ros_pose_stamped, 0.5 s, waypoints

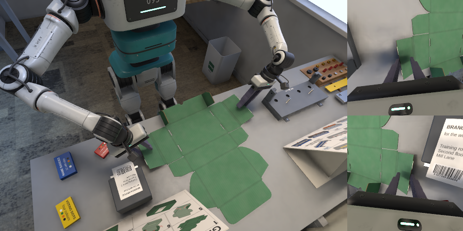R 481 -212 43, 1 35 -94, -1 -94 -35, 37. L 484 302 42, -1 -35 -94, 0 -94 35, 37. Base. Camera 777 -290 749, -46 31 -83, 49 87 6
right_pose: {position: {x: 0.4814, y: -0.2117, z: 0.0429}, orientation: {x: -0.984, y: 0.004, z: -0.002, w: 0.180}}
right_gripper: {position: 0.0366}
left_pose: {position: {x: 0.4841, y: 0.3021, z: 0.0417}, orientation: {x: 0.984, y: 0.000, z: -0.003, w: 0.179}}
left_gripper: {position: 0.0367}
base: {forward: 0.0000, left: 0.0000, turn_left: 0.000}

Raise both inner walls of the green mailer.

right_pose: {position: {x: 0.4809, y: -0.1855, z: 0.0496}, orientation: {x: -0.961, y: 0.003, z: -0.003, w: 0.275}}
right_gripper: {position: 0.0214}
left_pose: {position: {x: 0.4844, y: 0.2754, z: 0.0488}, orientation: {x: 0.961, y: -0.005, z: -0.005, w: 0.275}}
left_gripper: {position: 0.0249}
